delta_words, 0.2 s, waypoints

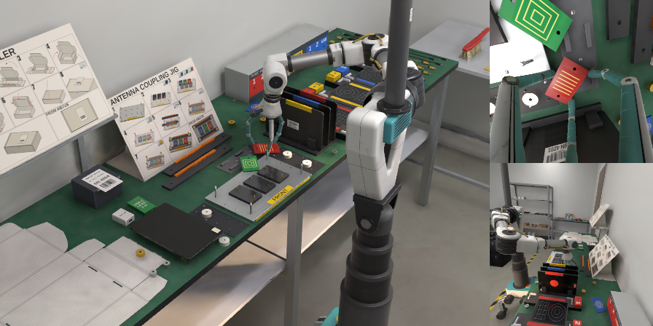R 66 1361 2179, -11 99 8, -17 -10 98, 77, tips 0 -44 200, 38 23 200, -38 23 200. Base. Camera 1368, 0 55 84, 100 0 0

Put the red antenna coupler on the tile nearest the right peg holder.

R right 0 tipaway 0 close 17t500507499i495495499m506495499
